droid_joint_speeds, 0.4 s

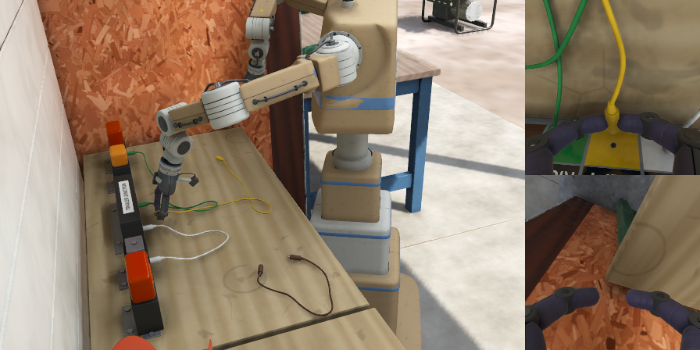R joints 110 18 -122 117 -72 -8 135, 388 -237 919, 23 -20 -95, 64 77 0, 24, tips 0 -20 130, 0 20 130. L joints 83 43 -106 79 -54 -18 65, 516 380 832, 35 9 -93, -49 86 -10, 7, tips 0 12 130, 0 -11 130. Torso joints 521. Base. Camera -98 1552 1631, 22 -85 -48, -97 -22 -6

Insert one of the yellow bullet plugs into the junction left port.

[0.00, 0.00, 0.00, 0.00, 0.00, 0.00, 0.00, 0.81, 0.000, 0.000, 0.000, 0.000, 0.000, 0.000, -0.01, -0.01, 0.00, -0.02, 0.01, 0.01, -0.01, 1.00, 0.000, 0.000, 0.000, 0.000, 0.000, 0.000, 0.000, 0.000, 0.000, 0.000]
